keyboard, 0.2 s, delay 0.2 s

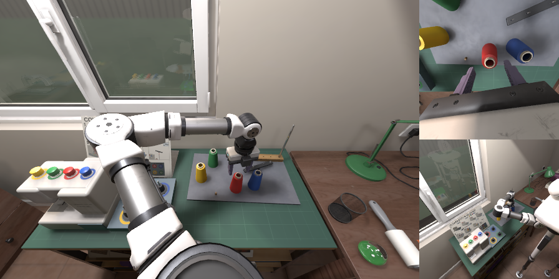R 120 507 377, 0 100 -1, 98 0 21, 64. Base. Head 0 42. Camera 659, 0 67 74, 100 0 0

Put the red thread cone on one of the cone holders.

> d1 f9
